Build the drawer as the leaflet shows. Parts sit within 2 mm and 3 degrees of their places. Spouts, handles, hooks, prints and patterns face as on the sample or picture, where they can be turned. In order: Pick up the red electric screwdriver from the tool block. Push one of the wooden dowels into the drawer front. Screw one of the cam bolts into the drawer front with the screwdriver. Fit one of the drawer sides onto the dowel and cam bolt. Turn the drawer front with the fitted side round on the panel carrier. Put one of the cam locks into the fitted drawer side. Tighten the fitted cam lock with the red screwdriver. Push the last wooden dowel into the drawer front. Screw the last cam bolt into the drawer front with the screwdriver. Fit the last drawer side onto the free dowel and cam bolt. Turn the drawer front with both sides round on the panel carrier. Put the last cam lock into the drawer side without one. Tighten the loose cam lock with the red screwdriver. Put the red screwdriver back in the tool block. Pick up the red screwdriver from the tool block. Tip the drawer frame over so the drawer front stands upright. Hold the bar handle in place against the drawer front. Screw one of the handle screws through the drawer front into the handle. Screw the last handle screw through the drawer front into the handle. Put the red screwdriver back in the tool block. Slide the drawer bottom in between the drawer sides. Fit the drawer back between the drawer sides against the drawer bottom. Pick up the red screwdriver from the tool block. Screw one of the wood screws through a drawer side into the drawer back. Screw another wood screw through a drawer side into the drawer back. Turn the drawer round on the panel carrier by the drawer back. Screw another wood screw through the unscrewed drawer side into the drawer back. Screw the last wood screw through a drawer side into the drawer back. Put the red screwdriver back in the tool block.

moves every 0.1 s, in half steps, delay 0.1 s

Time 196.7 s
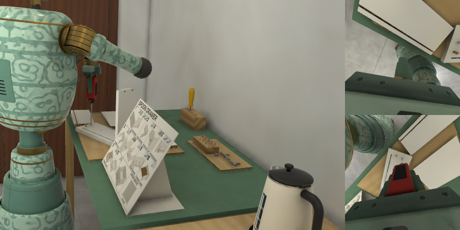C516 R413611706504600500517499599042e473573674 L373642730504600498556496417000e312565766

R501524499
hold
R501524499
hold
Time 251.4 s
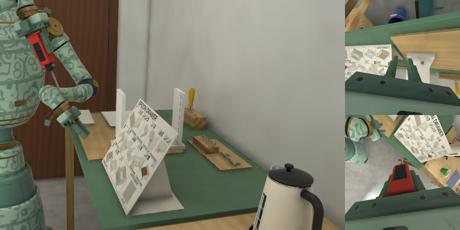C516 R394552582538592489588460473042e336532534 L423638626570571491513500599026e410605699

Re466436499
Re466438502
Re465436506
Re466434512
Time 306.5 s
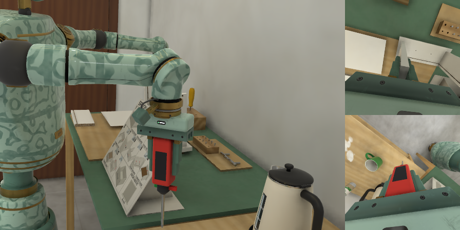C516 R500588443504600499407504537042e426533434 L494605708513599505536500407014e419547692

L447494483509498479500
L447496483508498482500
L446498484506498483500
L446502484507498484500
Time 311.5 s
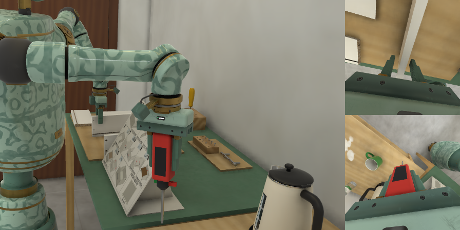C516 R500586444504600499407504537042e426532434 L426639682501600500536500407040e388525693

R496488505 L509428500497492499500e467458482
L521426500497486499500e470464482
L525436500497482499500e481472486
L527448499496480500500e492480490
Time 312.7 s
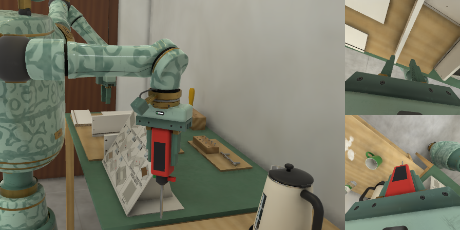C516 R499584445504600499407504537042e425531434 L433616682501600497552497414040e380513688

B509512488
B516520480
B522527473
B526531469
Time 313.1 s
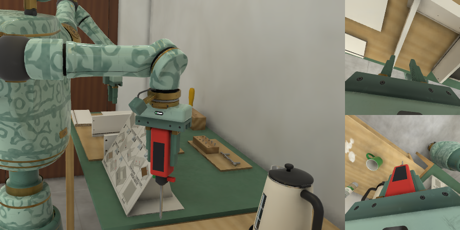C516 R499584445504600499409504541042e425531437 L443616684501600498548497412040e388513692

B528534466
B529535465
B528533466
L500500500 B525530469
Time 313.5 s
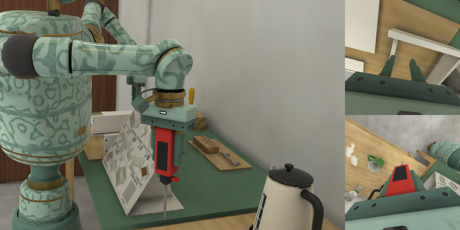C516 R502584446504600498414504551042e427531447 L474617690500600497538497407040e422513705

B520525475
B515518482
B508509490
hold
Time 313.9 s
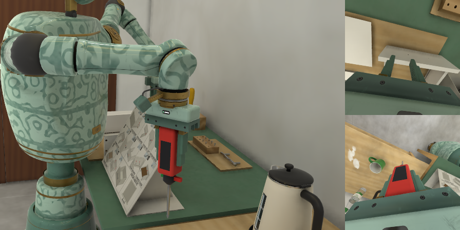C516 R503584446503600498417504555042e428531451 L489617692500600497532497405040e437513708

hold
hold
hold
hold
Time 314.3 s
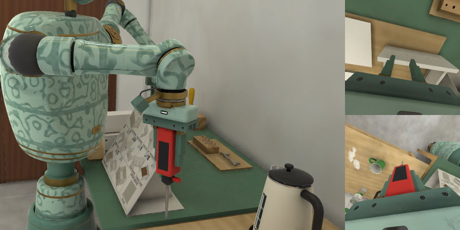C516 R502584445504600498417504556042e428531451 L489616691500600497532497405040e438513709

hold
hold
L512504492500492500500
L527508482500484500500
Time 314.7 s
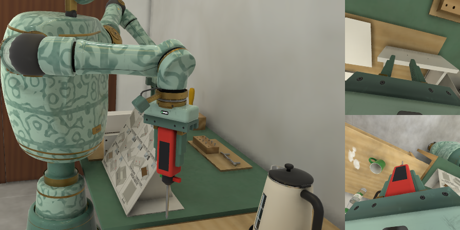C516 R502584446504600498417504556042e428531451 L490617690500600497534497406040e439513709

L540514473501478502500
L549516468501472502500
L558520463501468502500
L564520457500464500500
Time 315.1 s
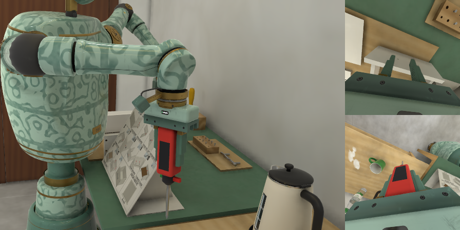C516 R503584446504600498417504556042e428531451 L498620685500600498550498413040e447518710

L565522456500464500500
L565522456503462500500
L565520456503462500500
L565520456500462500500
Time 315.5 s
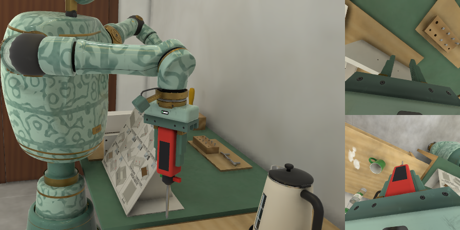C516 R503584446504600498417504556042e428531451 L515625674499600499574500433040e463534710

L564522455500464500500
L564522455503464500500
L565520456503462500500
L565520456503462500488
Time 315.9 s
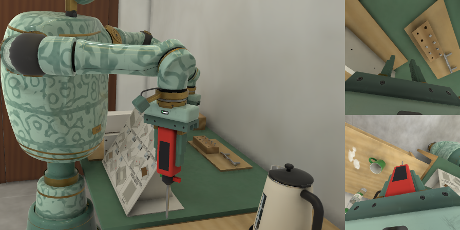C516 R503584446504600498417504556042e428531451 L527629666499600499588501452040e472547707

L565522456500464500500
L565520456500462500500e550556454
L565520456503462500500e552548447
L565520456503464500500e552542441
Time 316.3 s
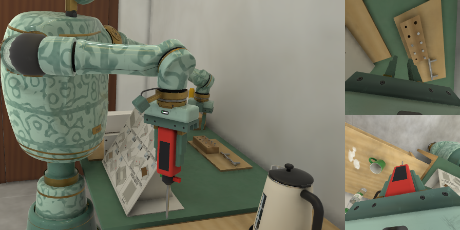C516 R503584446504600498417504556042e428531451 L541634656498600499598502479028e483561698

L564522455502464499500
L564520457502462499500
L565520456503462500500
L564520457503464500500
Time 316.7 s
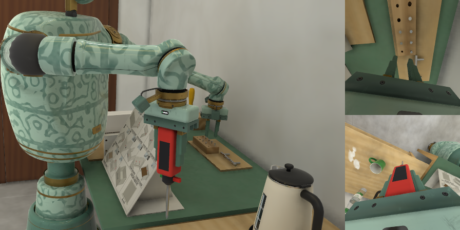C516 R503584446504600498417504556042e428531451 L557639645497600499599504510028e497571680

L556518464502470499500
L549514471500474497500
L535510480500480497500
L524506485502486499500
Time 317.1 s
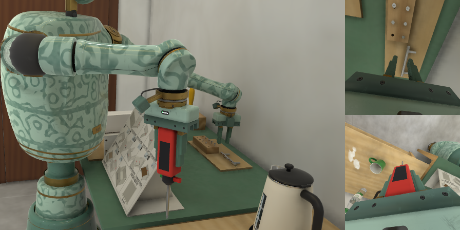C516 R503584446504600498417504556042e428531451 L567642639496600499596504528028e503574668

L512502492502492499500
L504500499
hold
hold
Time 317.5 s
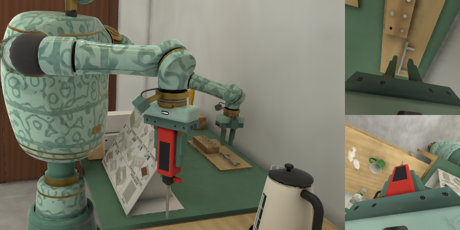C516 R503584446504600498417504556042e428531451 L569643637497600499594503533028e505574663

hold
L500516503
L503532503499502498500
L503538503499504498500
L503536503
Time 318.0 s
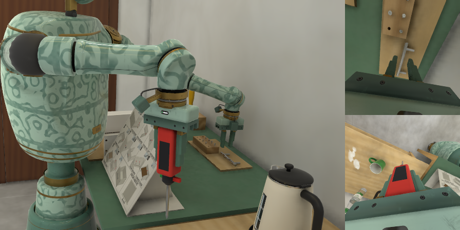C516 R503584446504600498417504556042e428531451 L570647637497600499595503532028e505576661

L501534502
L498532501
L498528501
L498524501
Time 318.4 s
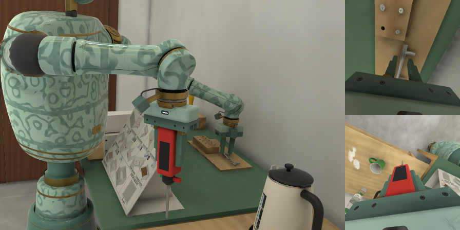C516 R503584446504600498417504556042e428531451 L570654638497600499595503532028e505578657

L498514501
hold
hold
L500498500500500500472
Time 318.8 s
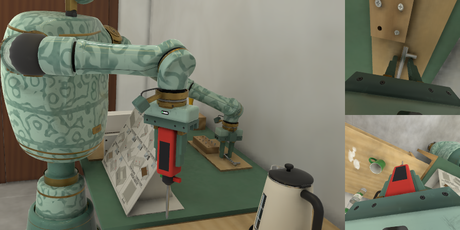C516 R503584446504600498417504556042e428531451 L570658638497600499595503532028e505579655

hold
hold
hold
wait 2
L498480501
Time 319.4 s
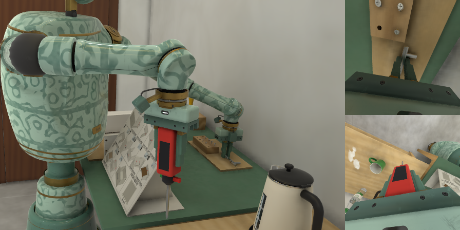C516 R503584446504600498417504556042e428531451 L570658638497600499595503531011e505579655

L498460501
L498448501
L498442501
L496436501
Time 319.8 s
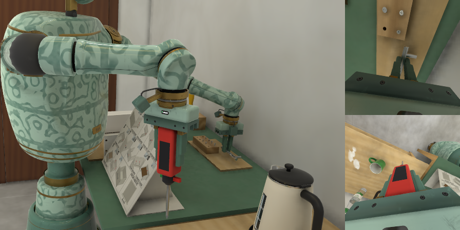C516 R503584446504600498417504556042e428531451 L570649638498600499595502532011e505577659

L494434502498498501500
L488446505498496501500
L484462506498496501500
L488480505
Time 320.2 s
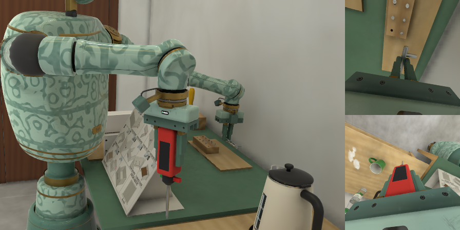C516 R503584446504600498417504556042e428531451 L568637639497600499594503533011e504573666

hold
hold
B500500501
B498503508
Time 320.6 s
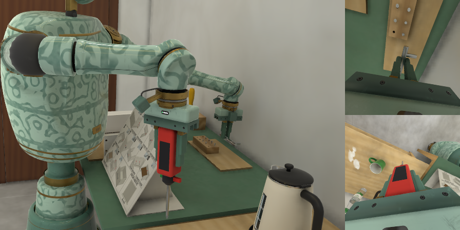C516 R503584446504600498417504556042e428531451 L567636639497600498594503534011e503572669

B494508522
L498498504497500500500 B490514538
B487519552
B484522562
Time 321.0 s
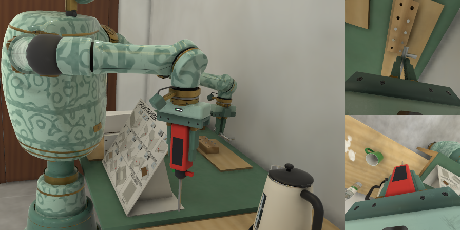C516 R514584462504600499412504547042e440531460 L559636661497600498590504543011e492572684

B482525569
B482525571
B482525570
B483523565
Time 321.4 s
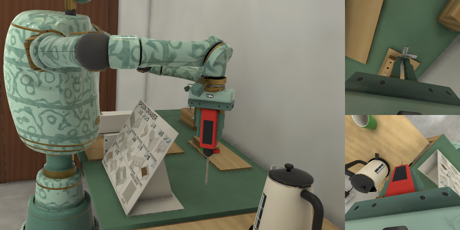C516 R531584495504600499405504530042e456531477 L539636699498600497581504559011e472572706

B486520555
B489515543
B493510529
B497505514
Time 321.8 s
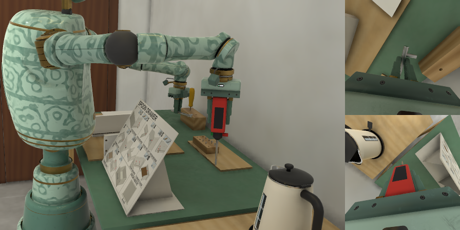C516 R540584526504600499401504514042e471531499 L515636729499600496570504571011e445572727

B500504509
B502508519
B503515536
B504522550
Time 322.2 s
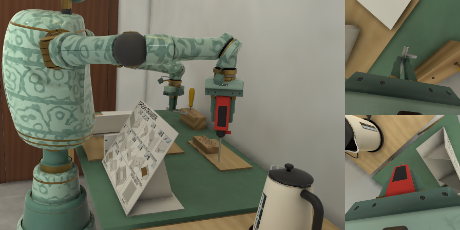C516 R546584537504600501400504508042e478531507 L508635738498600497566503575011e438572734

B505527560
B506529567
B506530571
B505531571
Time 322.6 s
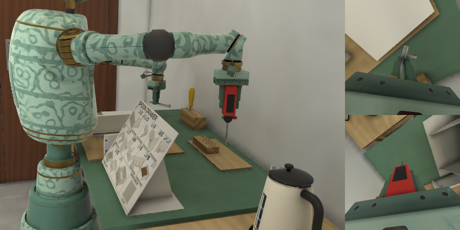C516 R557584582504600501401504489042e497531538 L481636771499600496550504587011e413572752

B505529566
B504526560
B504521548
B503515534
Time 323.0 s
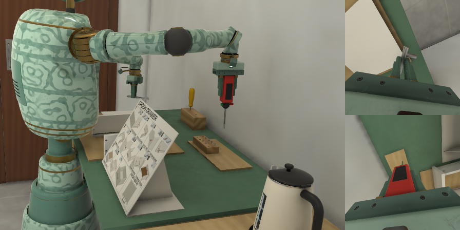C516 R559584620504600501404504473042e506531563 L454636794500600496535504594011e392572763

B502508519
hold
hold
hold
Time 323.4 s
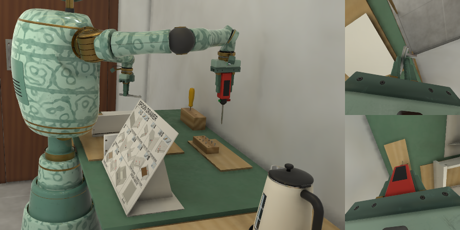C516 R559584630504600502405504468042e509531574 L445636799500600496531504595011e382572766

hold
hold
hold
hold
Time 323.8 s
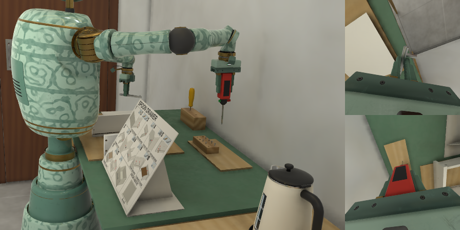C516 R559584630504600502405504468042e509531574 L445636799500600496531504595011e383572766

hold
hold
hold
E494500
E478501
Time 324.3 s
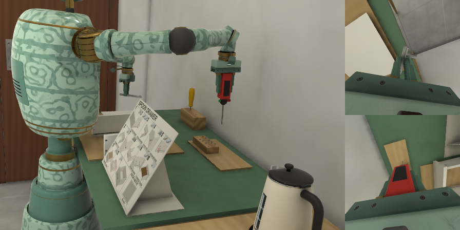C516 R559584630504600502405504468042e509531574 L445636799500600496531504595011e383572766

E452501
E422501
E393502
E368502
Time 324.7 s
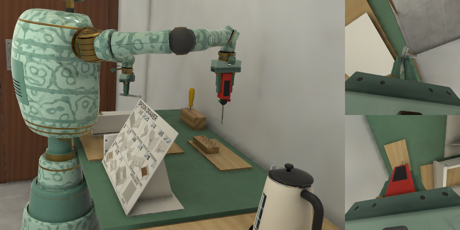C516 R559584630504600502405504468042e509531574 L445636799500600496531504595011e383572766

E349503
E337503
E331503
E333503
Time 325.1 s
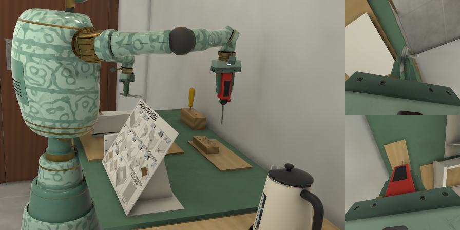C516 R559584630504600502405504468042e509531574 L445636799500600496531504595011e383572766

E343502
E359502
E381502
E408502
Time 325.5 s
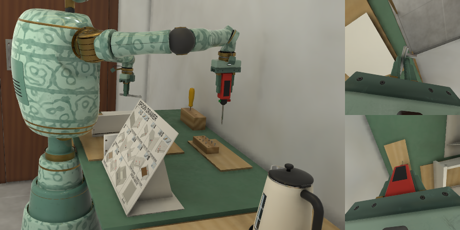C516 R559584630504600502405504468042e509531574 L445636799500600496531504595011e383572766

E439501
hold
hold
hold
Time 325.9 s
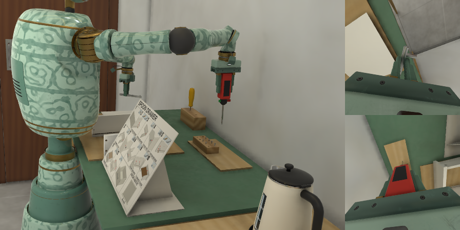C516 R559584630504600502405504468042e509531574 L445636799500600496531504595011e383572766

hold
hold
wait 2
R496506512500494500500
R493518526500486500500
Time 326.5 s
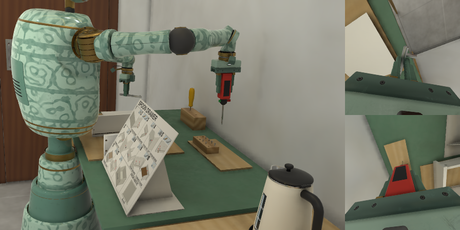C516 R559584630504600502405504468042e509531574 L445636799500600496531504595011e383572766

R492528540500480500500
R492534550500474502500
R490540558498470502500
R489544565498468500500
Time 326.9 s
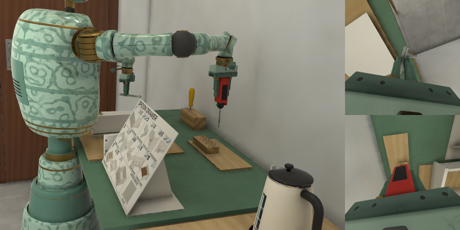C516 R557593641502600501414502450042e512536583 L445636799500600496531504595011e383572766

R489546567500466500500
R489544565500468502500
R488540557500472500500
R490532546500476500500
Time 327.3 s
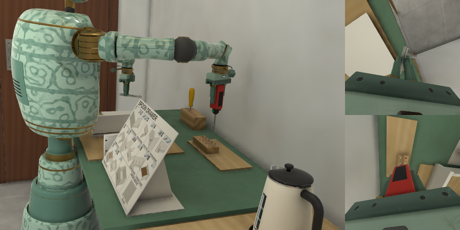C516 R556602653500600501426501433042e513540593 L445636799500600496531504595011e383572766

R493522534500482500500
R495514524500486500500
R496506512
hold
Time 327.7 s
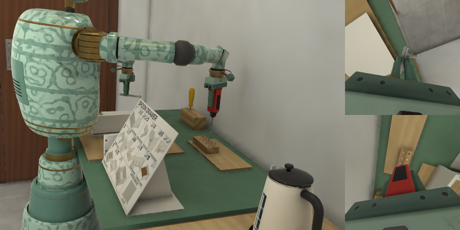C516 R554607660500600500435500424042e512544601 L445636799500600496531504595011e383572766

hold
hold
hold
R504506496
R508516492
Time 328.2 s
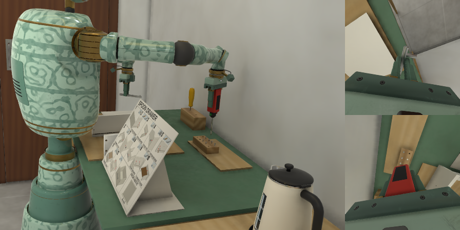C516 R554607661500600501435501424042e512545601 L445636799500600496531504595011e383572766

R508522492
R504518496
R500514498
R500508498
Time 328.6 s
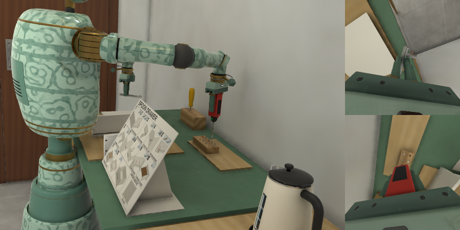C516 R556612659500600501435501424042e512547602 L445636799500600496531504595011e383572766

R500506498
R500504500
hold
R498504498
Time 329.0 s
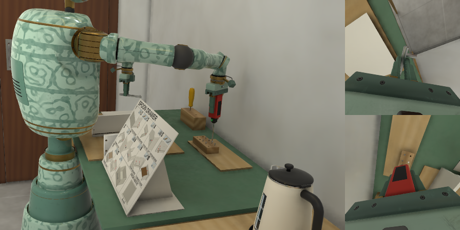C516 R556613659501600501435501424042e512548603 L445636799500600496531504595011e383572766

hold
hold
hold
R500496500
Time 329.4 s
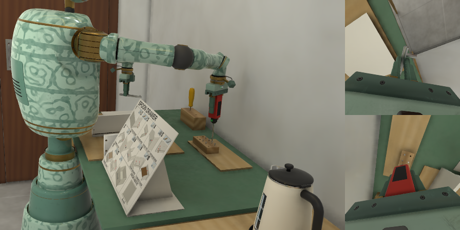C516 R556614659501600501435501424042e512548602 L445636799500600496531504595011e383572766

R500488502
R500488500
R500492496
R498498496
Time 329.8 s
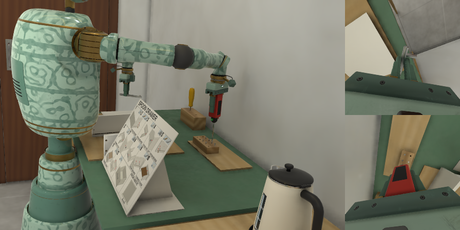C516 R556612659500600501435501424042e512548602 L445636799500600496531504595011e383572766

R498502498
R500504498
R500502500
R498502500
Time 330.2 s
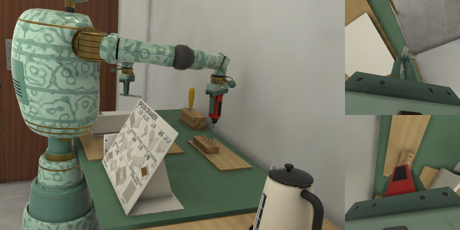C516 R556613659500600501435501424042e512549602 L445636799500600496531504595011e383572766

hold
hold
hold
hold
